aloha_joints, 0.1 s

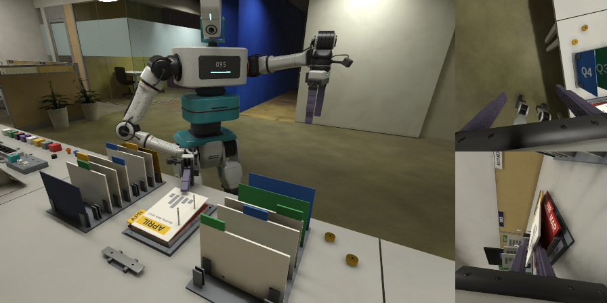R joints -9 34 -52 105 -73 -79 15, 416 -285 54, 89 -43 -12, -12 3 -99, 19. L joints 101 36 -88 83 -82 100 -103, 520 200 302, 0 0 -100, 49 -87 0, 128. Torso joints 384. Base. Camera 1130 -510 512, -81 45 -38, 48 87 1
[1.758, 0.627, -1.531, 1.453, -1.438, 1.737, -1.793, 1.00, -0.158, 0.591, -0.915, 1.837, -1.280, -1.380, 0.259, 0.15, 0.384, 0.000, 0.000, 0.000]

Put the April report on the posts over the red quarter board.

[1.758, 0.627, -1.530, 1.452, -1.437, 1.738, -1.793, 1.00, -0.053, 0.648, -1.056, 1.840, -1.205, -1.481, 0.289, 0.15, 0.384, 0.000, 0.000, 0.000]
